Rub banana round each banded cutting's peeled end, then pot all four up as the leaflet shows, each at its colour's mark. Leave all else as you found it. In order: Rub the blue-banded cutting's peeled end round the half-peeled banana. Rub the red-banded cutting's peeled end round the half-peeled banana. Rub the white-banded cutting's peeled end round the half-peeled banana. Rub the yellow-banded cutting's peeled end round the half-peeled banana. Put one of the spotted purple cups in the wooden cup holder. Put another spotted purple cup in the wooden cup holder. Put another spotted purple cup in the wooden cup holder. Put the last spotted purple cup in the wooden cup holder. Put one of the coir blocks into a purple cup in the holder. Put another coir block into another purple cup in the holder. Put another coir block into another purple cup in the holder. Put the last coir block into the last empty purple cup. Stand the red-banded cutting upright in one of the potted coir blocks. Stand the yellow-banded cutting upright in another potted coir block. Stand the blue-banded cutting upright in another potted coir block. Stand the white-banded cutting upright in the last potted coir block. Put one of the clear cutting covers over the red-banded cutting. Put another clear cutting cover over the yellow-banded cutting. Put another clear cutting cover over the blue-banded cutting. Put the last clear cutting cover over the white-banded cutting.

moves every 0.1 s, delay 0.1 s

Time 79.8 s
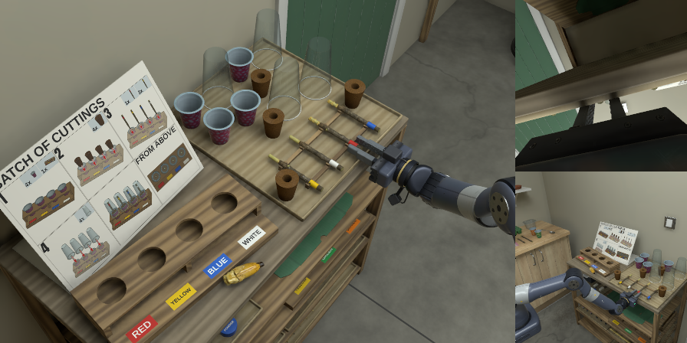C552 R560777488425505566434501425027e615711395

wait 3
R500499498
hold
R500499498
hold
hold
R504489495
R507479490
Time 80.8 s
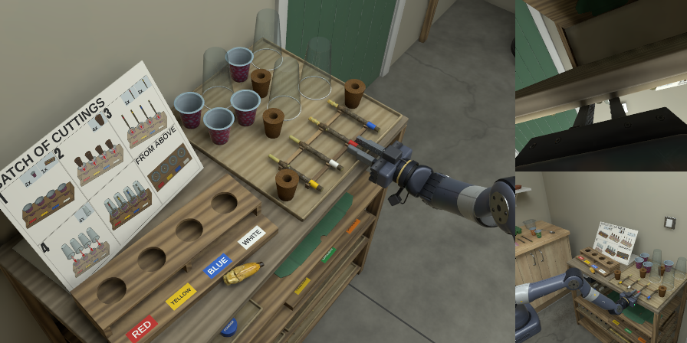C552 R560776487425505566434501425027e615708395

R502472480
R492473470
R480483465
R475494465
R480506475500499500500
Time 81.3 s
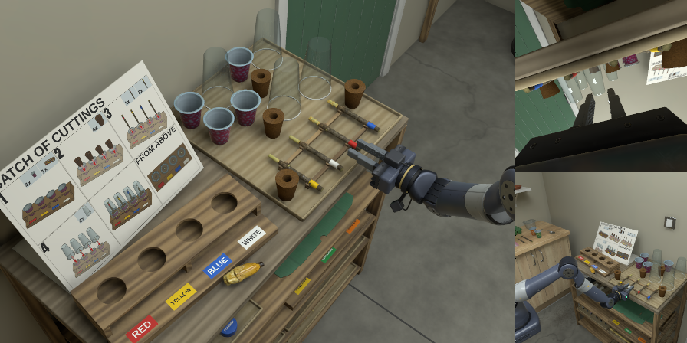C552 R554766472425505566434501425027e611693389

R489511487
R496508495
R499503498
hold
hold
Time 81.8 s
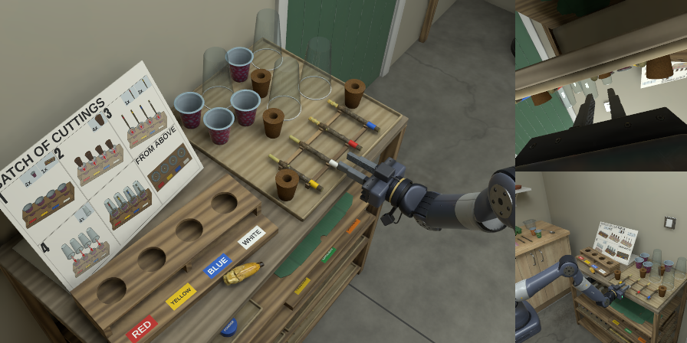C552 R551770469424505565435501424027e608694389

hold
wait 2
R496505503
R492512507
R491515508500501500500
R492512506
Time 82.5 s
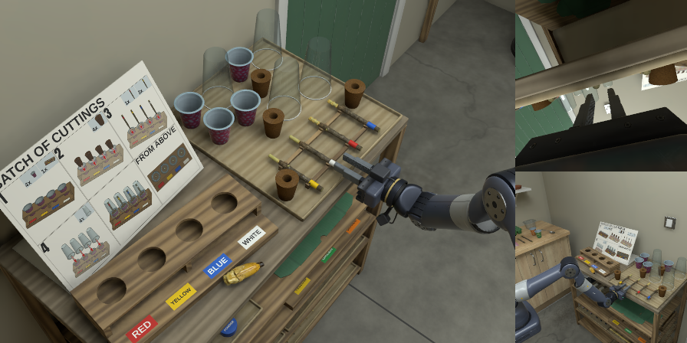C552 R548774471425505565435501424027e606700390

R494509504
R497505502
hold
R500499500
R500499500500500500473
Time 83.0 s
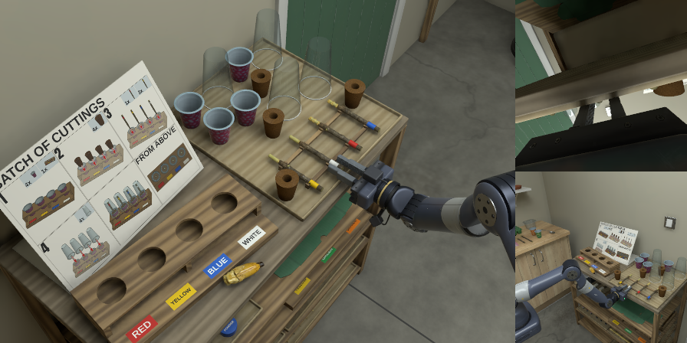C552 R546777473425505566434501425027e605703391

hold
hold
R501499499
hold
hold
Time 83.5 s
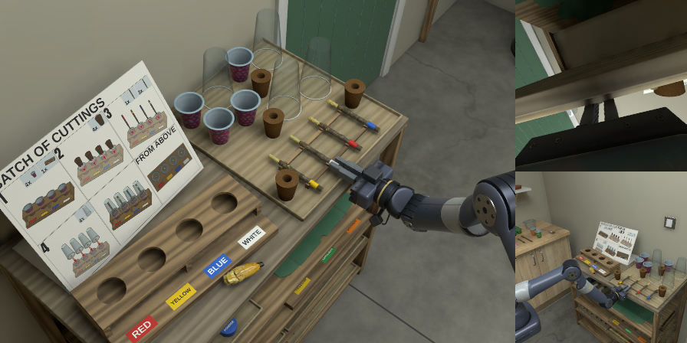C552 R546777473425505566434501425012e605703391

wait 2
R500484499
R500468497
R497456489497500504500
R493453479493500508500
R487466463489500513500
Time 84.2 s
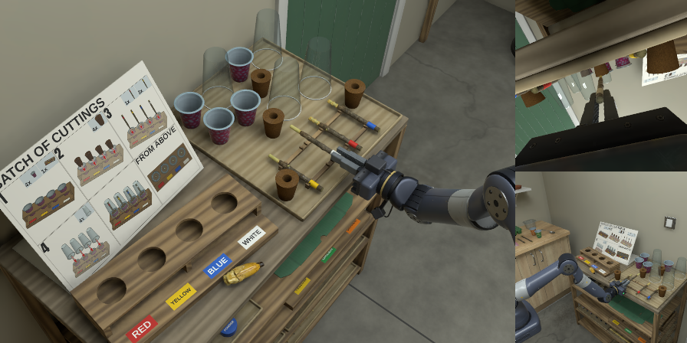C552 R545761468425504566434493425012e605688385

R482483450485501518500
R479496445483501521500
R479501443483500521500
R480503443483499521500
R480504444483499521500
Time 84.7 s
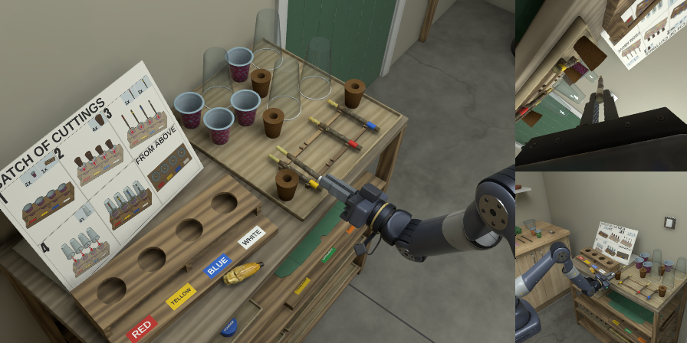C552 R534757439425497566445448435012e593680375

R480504444484499520500
R479504444484499520500
R479504443484499521500
R479504443484498521500
R479504444484498521500
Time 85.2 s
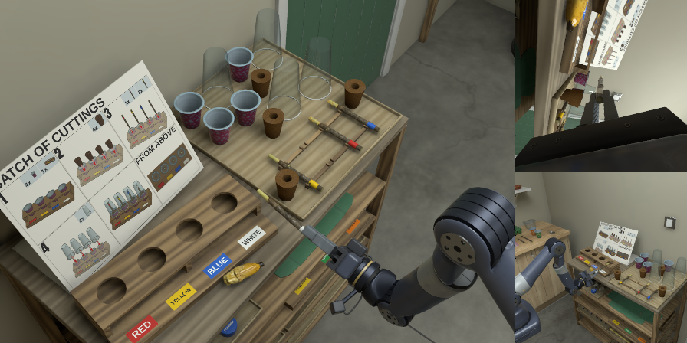C552 R522760408426489566474414456012e575683362

R479504445485497521500
R479506444485497521500
R481511447485497520500
R484524456486497520500
R488537468487497518500
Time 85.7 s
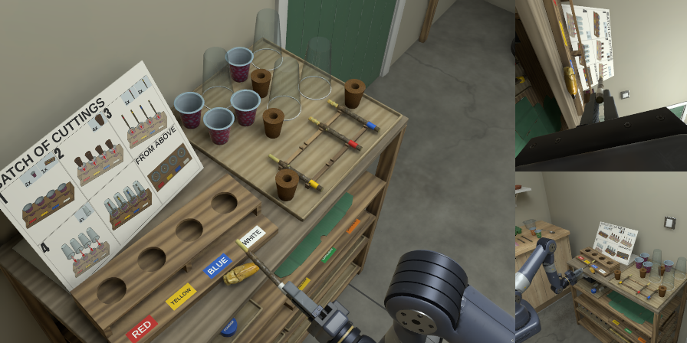C552 R511766380429480567511402483012e555694341

R493538482492498511500
R498528494
R501516499
R501505500500499500500
R501499500
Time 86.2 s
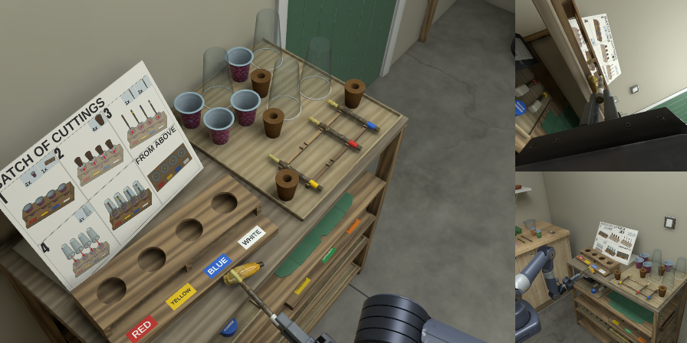C552 R509780375429478567521403490012e549709337

hold
hold
hold
R501499501
hold
R501499501
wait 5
R501500500514505487500
R501501501528509474500
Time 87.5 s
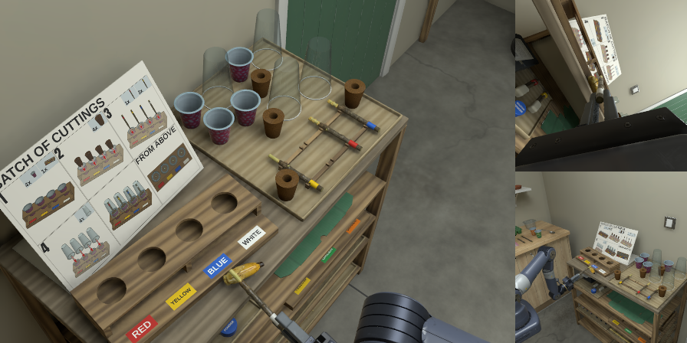C552 R509780376429478567519403487012e549709337

R501501501532510470500
R501501501533510469500
R500501500533510469500
R500501500533510469500
R501502501533510469500
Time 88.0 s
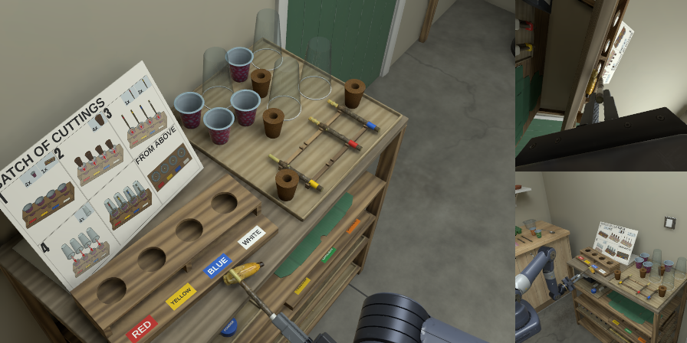C552 R509781376429477567460434436012e549710338

R501502501531510471500
R501500500519506482500
R501499500507502494500
hold
R501500500500500500500
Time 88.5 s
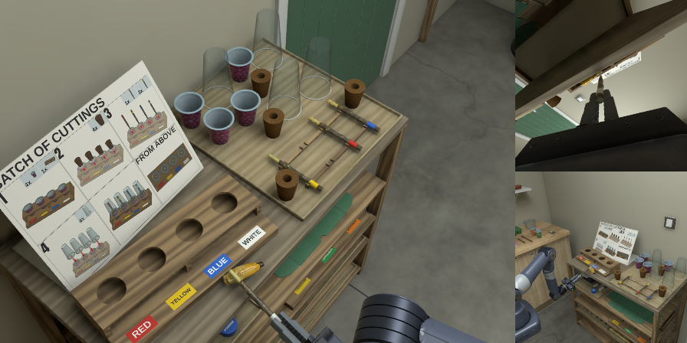C552 R509781376429477567437477426012e549710338

hold
R501499500
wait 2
R501502500
R500504500
R500504500
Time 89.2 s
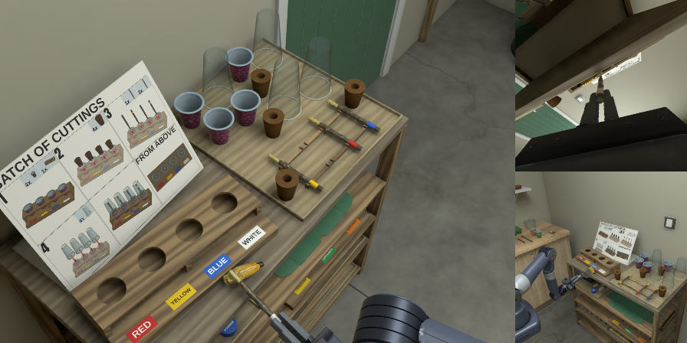C552 R509783376429478567437477426012e548711338

hold
R501500500
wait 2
R501499500485495515500
R502499500469491529500
R502499500463489534500
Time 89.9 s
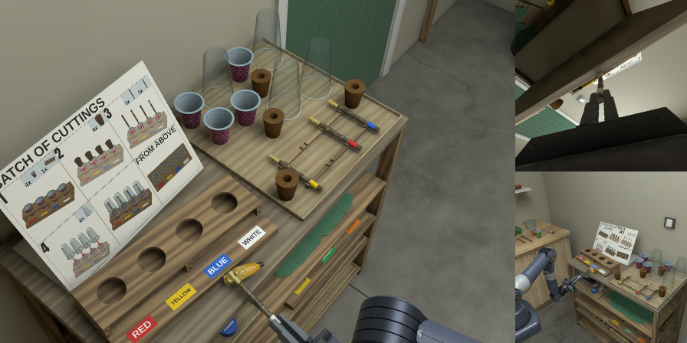C552 R509783376429477567446457428012e548712338

R501499500464489534500
R501499501463489535500
R502499501463489535500
R502499500463488535500
R501499500466489532500
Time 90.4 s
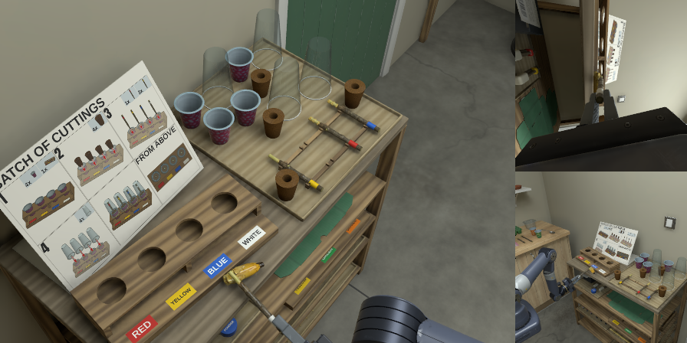C552 R509783376429478567506404474012e548712338

R501499501478494520500
R501499500492498508500
hold
hold
R501499501485495514500
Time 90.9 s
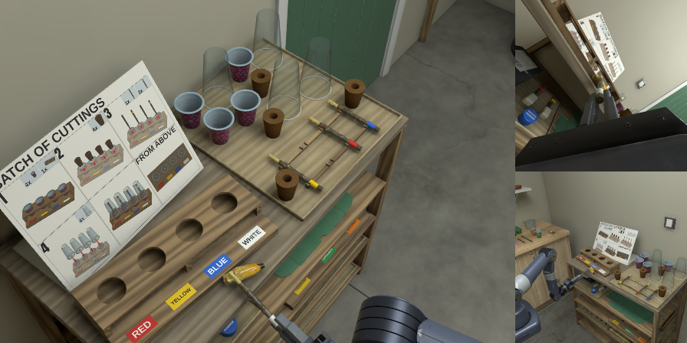C552 R509783376429477567531405501012e548712338

R501500501469490529500
R502500501463489534500
R502500500463489534500
R501500500463489534500
R501500501463489535500
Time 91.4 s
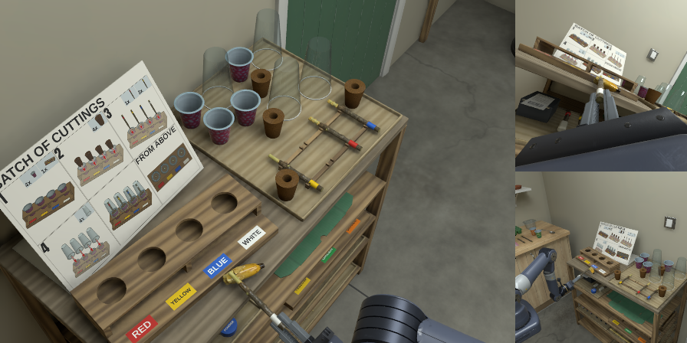C552 R509783377429478567567450554012e548712338

R501500501463489535500
R501500500463489534500
R501500500462488535500
R500500500465489533500
R500500500479494520500
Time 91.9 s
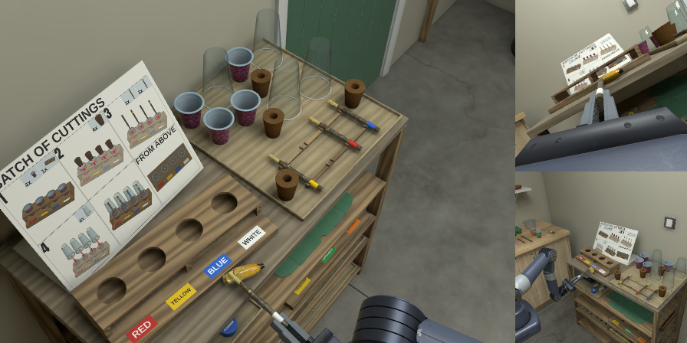C552 R509783377429478567556541573012e548712338

R501500500492498507500
hold
hold
R501499500497499502500
R501499500484495514500
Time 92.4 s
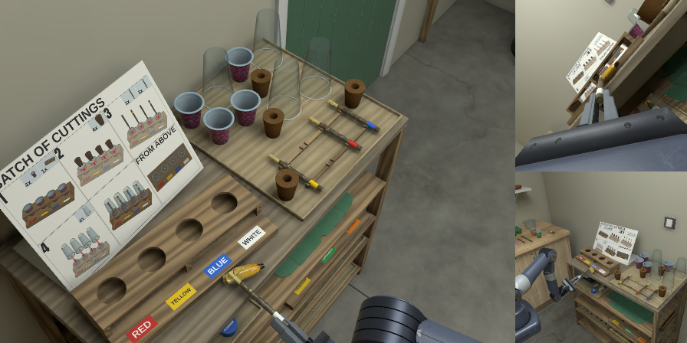C552 R509784377429477567547556568012e548713338

R500500500471491527500
R500500500464489534500
R500499500463489535500
R501499500463489535500
R501499500463489535500
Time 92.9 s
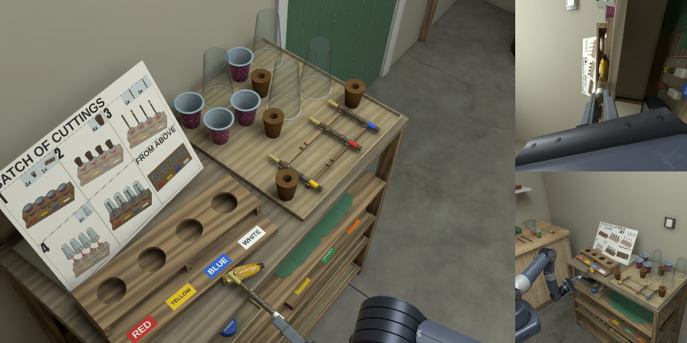C552 R509784377429478567494596526012e548712338

R501499500463488535500
R500499500464489534500
R501499500463489535500
R501499500463489535500
R501499500463489535500
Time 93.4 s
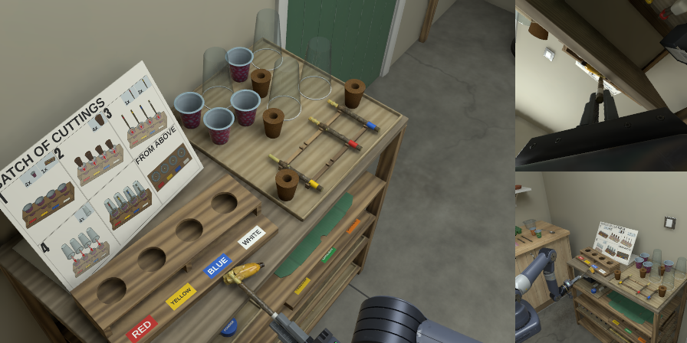C552 R509784376429478567439566457012e548712338

R501499500466490532500
R501499500478493521500
hold
R501499500
hold
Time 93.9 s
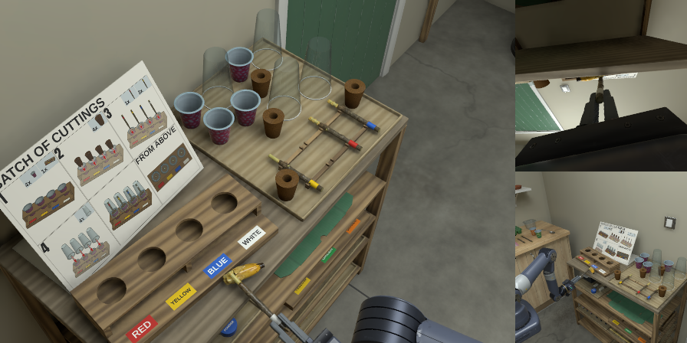C552 R509783376429477567430518431012e548712338

hold
R501498500
R501497500502501498500
R501497500516505485500
R501497500531510471500
R501496500539512464500
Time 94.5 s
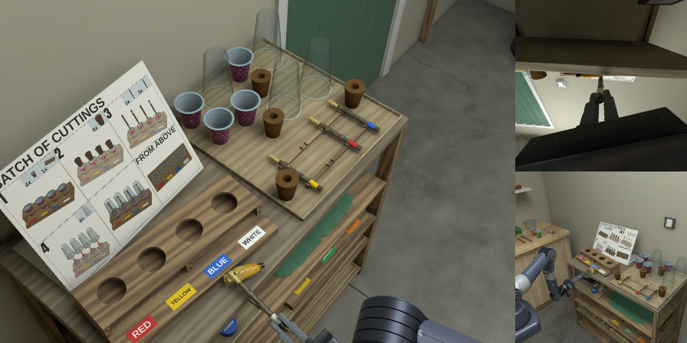C552 R509783376429478567432549445012e548711338

R501495500539512463500
R501497501539512463500
R501499501539512463500
R501499501540512462500
R501499501539512463500
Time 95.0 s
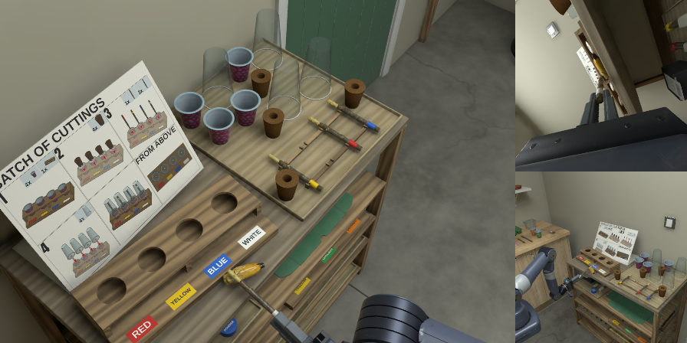C552 R508782377429478567484597515012e549710338

R501499502539512463500
R501499502539512463500
R501498501539512463500
R501499501539512463500
R501499501540512463500
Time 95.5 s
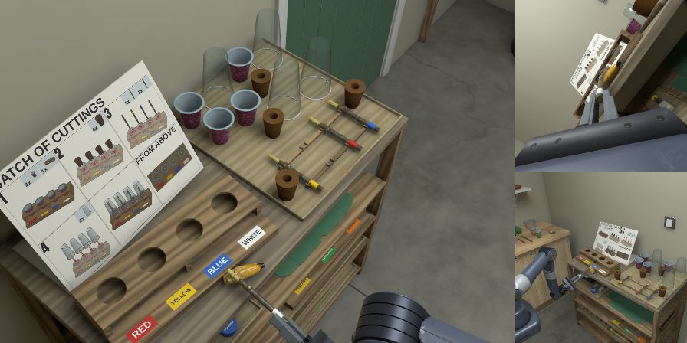C552 R508781377429478567551549571012e549710339

R501499501539512463500
R500498500539512463500
R500498500539512463500
R501498500539512463500
R501498501540513463500
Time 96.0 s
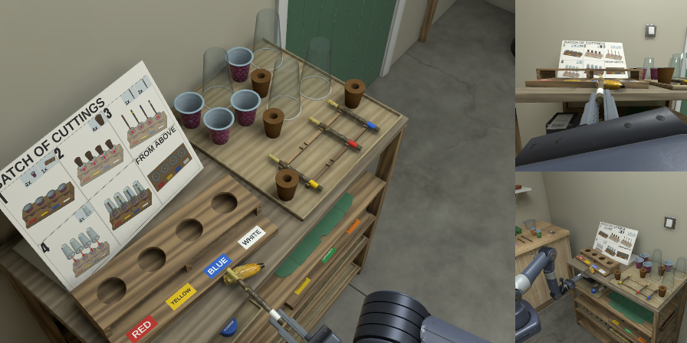C552 R508781378429478567568452556012e549710339

R500498501540513463500
R500499500540512463500
R500499500539512463500
R501499500540512462500
R500498500540512463500
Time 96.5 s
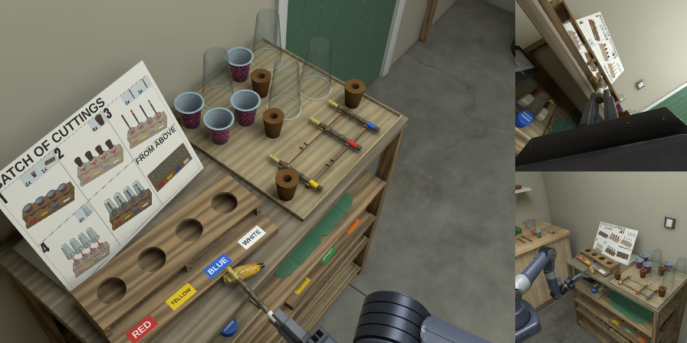C552 R508781378429478567516402485012e549709339

R501499500539512463500
R501499500540513463500
R501499499540512463500
R500502500539512463500
R500504501537511465500
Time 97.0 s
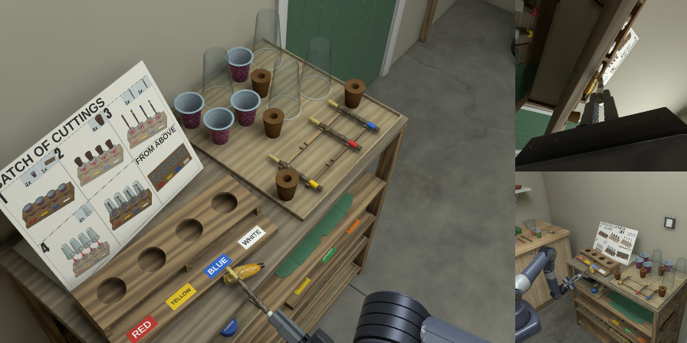C552 R507781378429478567449450430012e549710339

R500504501524507478500
R501503501
R501501500
R501500500500500500500
hold
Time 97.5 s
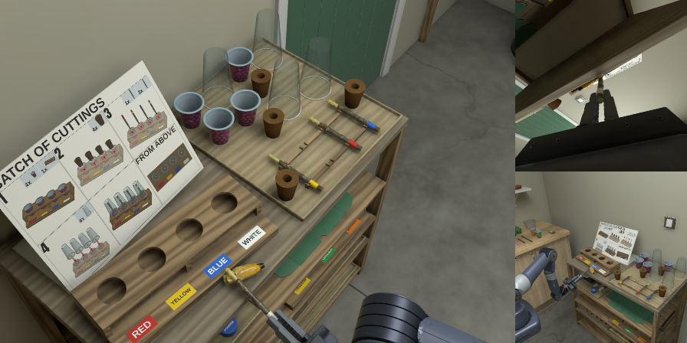C552 R507783378429477567437477425012e549712339

hold
R501499500484496514500
R501499500469491529500
R501499500464489534500
R501499501463489535500
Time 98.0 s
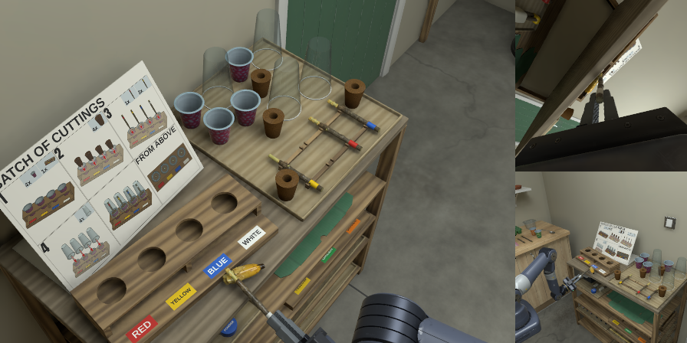C552 R507783378429477567460434436012e549712339

R501498501462489535500
R502499501463489535500
R502499500463488535500
R501499500466489533500
R501499501479494520500
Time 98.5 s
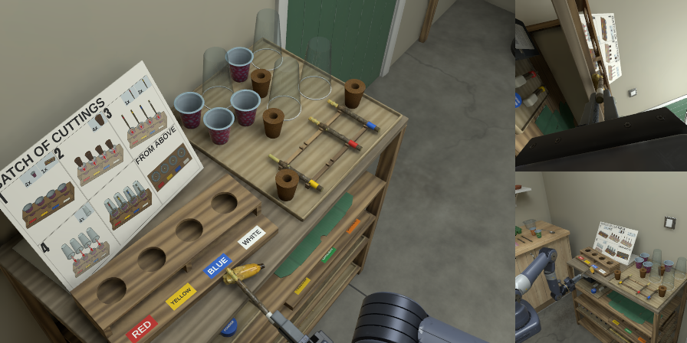C552 R507783378429477567526404495012e549711339

R501500500492498507500
R501499500
hold
R501499500498499502500
R501500500485495514500
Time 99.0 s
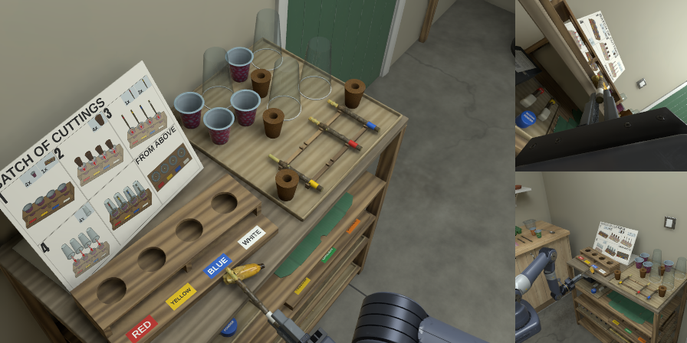C552 R507783378429478567533406503012e549711339

R502500501471491528500
R502499501464489534500
R501499500463489534500
R501500500463489534500
R501500500463489535500
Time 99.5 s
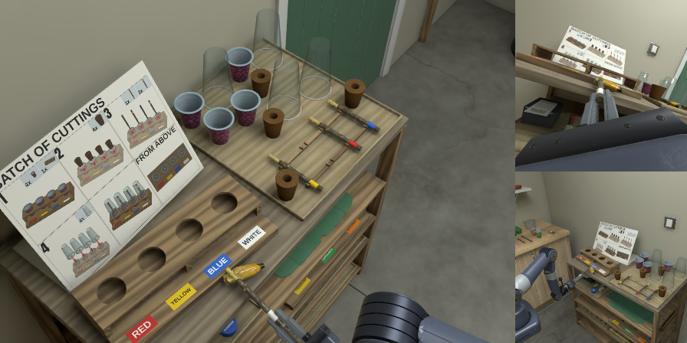C552 R507783378429478567569459559012e549711339

R501500500463489535500
R501500500463488535500
R501500500463488535500
R500500500466490532500
R500500500479494520500
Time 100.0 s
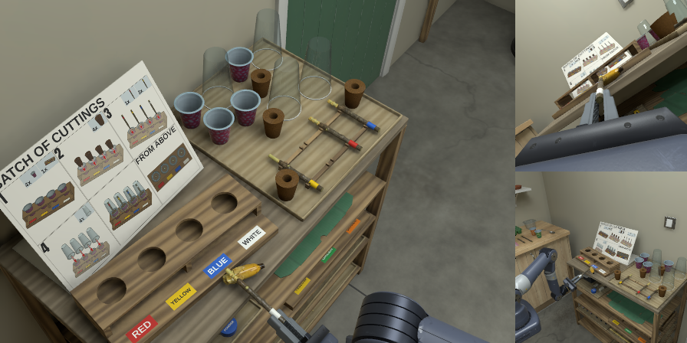C552 R507783378429477567552548571012e549712339

hold
R502499501498499501500
hold
R501499500
R500499500498500502500
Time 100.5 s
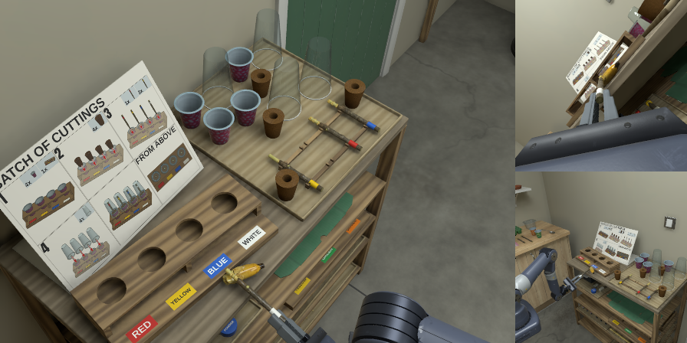C552 R507783378429478567546556568012e549712339

R500499500485496514500
R501500500471491527500
R501500500464489534500
R501499500463489535500
R500499500463488535500
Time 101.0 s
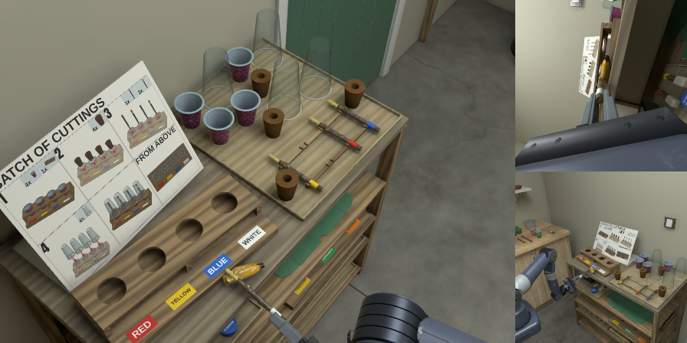C552 R507783378429478567501594533012e549712339

R500499500463488535500
R501499500463489535500
R501499500463489534500
R501499500463489535500
R501499500463489535500
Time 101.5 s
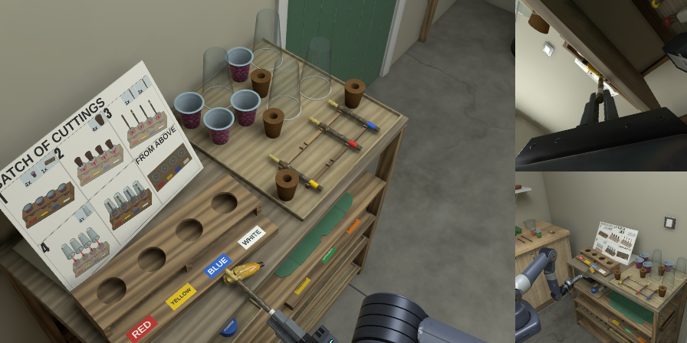C552 R507783378429478567442573463012e549712339

R501499500463489535500
R501499500465490532500
R501499500478493521500
hold
R501499500499500501500
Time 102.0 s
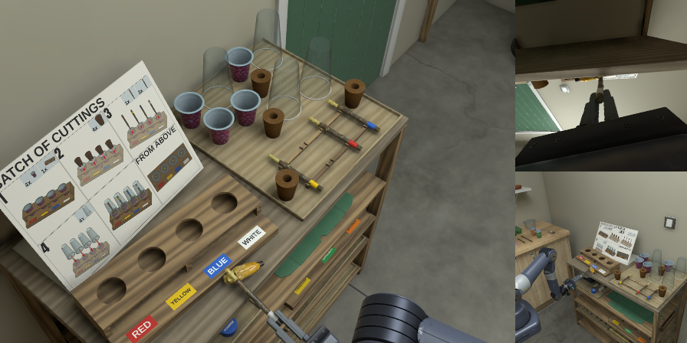C552 R507783378429477567430517431012e549712339

hold
hold
hold
hold
R501498500
R501497500
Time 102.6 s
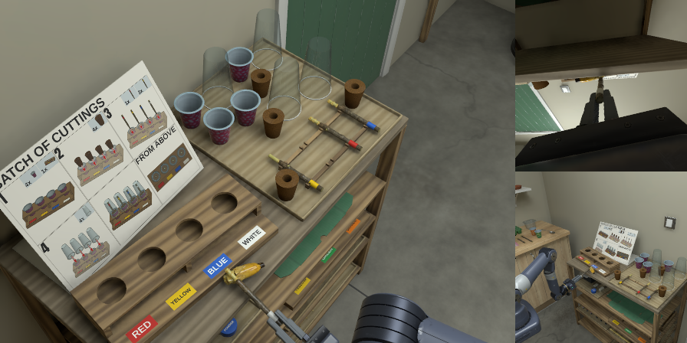C552 R507783378429478567429517431012e549711339

R502495500
R502493499
R503491499
R503487498
R503484497
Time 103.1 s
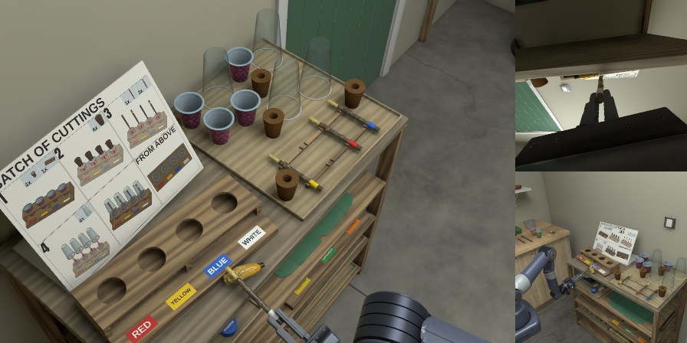C552 R508780377429478567430517431012e549707338

R503489498
R502496500500500501500
hold
R501499500
R501499500503501497500
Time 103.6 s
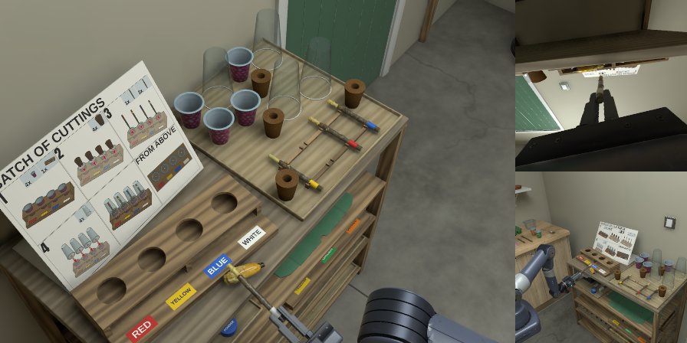C552 R508776377429477567429517431012e550705338

R501500500516505484500
R501501500531509471500
R502501500538511465500
R502502500540512463500
R502501500539512463500
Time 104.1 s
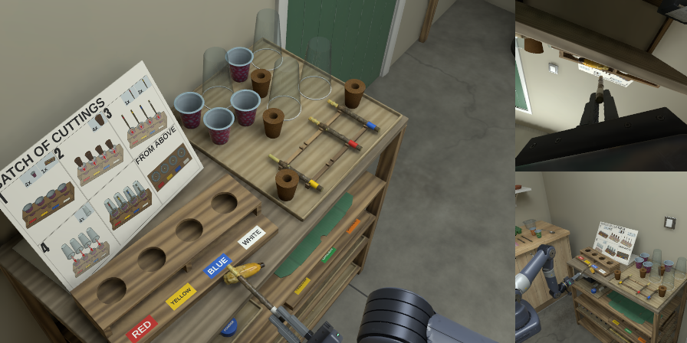C552 R508777377429477567441572462012e550706338

R501501500540513463500
R502501500539512463500
R502501500539512463500
R502501500539512463500
R502501500539512463500
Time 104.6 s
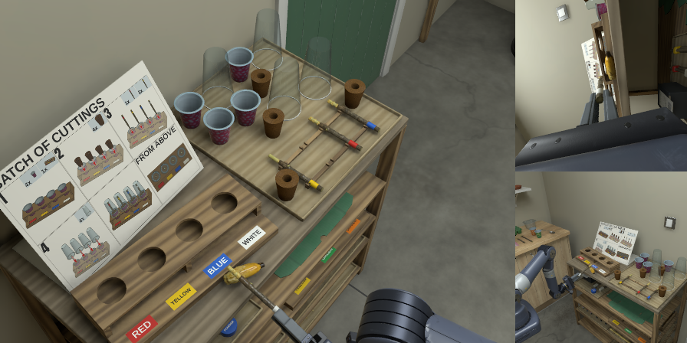C552 R509778377429477567504593536012e550707338

R502501500540512463500
R502501501539512463500
R502501500539513463500
R502500500540513463500
R501500500540512462500
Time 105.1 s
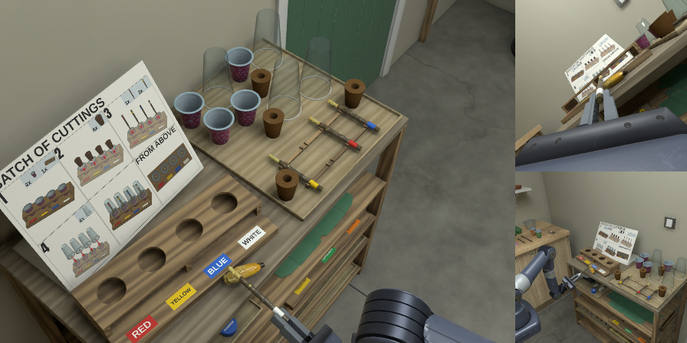C552 R509779377429477567563522574012e549708338

R501500500539512462500
R502500499539512463500
R502501499540512463500
R501501500539512463500
R501500500540513463500
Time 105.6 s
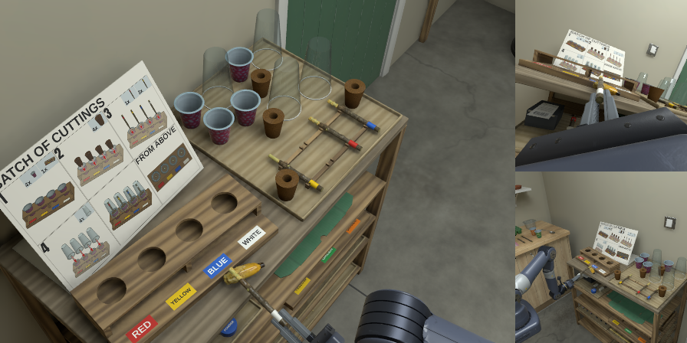C552 R509780377429478567558429539012e549708338

R501500499540512463500
R501501499539512463500
R502501500540512463500
R501501499540512463500
R501501499540513463500
